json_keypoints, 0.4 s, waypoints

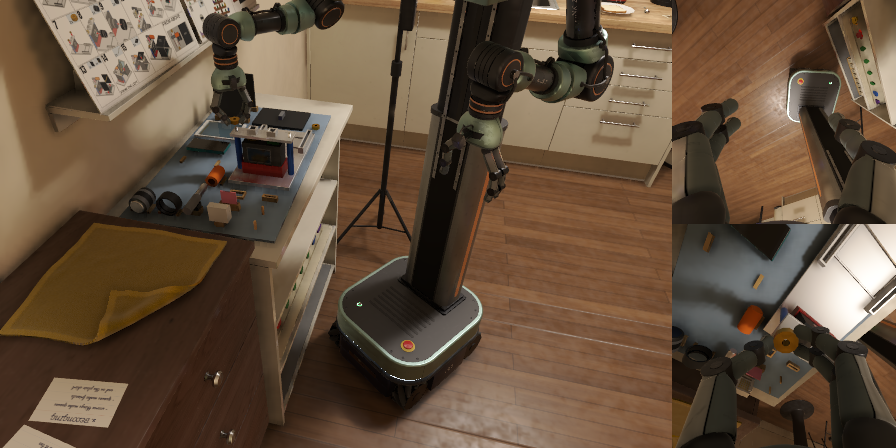R 407 -400 180, -2 0 -100, -98 21 2, 19, tips 0 -18 145, 12 19 146, -12 17 146. L 252 252 254, 0 0 -100, 0 -100 0, 100, tips 0 60 146, 12 -58 147, -12 -58 147. Base. Camera 992 671 789, -52 -57 -63, -75 66 2
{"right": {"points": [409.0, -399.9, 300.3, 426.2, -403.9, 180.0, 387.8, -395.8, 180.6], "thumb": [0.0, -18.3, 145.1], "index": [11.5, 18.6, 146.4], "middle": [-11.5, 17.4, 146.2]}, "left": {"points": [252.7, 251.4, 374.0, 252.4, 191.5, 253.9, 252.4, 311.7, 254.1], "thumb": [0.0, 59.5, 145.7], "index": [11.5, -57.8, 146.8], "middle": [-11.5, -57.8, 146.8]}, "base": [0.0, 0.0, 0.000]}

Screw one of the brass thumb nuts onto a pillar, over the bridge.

{"right": {"points": [408.5, -399.0, 282.9, 418.1, -400.3, 162.8, 394.9, -395.4, 163.2], "thumb": [0.0, -11.9, 142.9], "index": [11.5, 12.4, 144.4], "middle": [-11.5, 13.9, 145.1]}, "left": {"points": [252.5, 251.3, 374.1, 252.3, 191.2, 254.0, 252.2, 311.7, 254.2], "thumb": [0.0, 58.7, 145.3], "index": [11.5, -57.7, 147.0], "middle": [-11.5, -57.7, 147.0]}, "base": [0.0, -0.1, 0.000]}
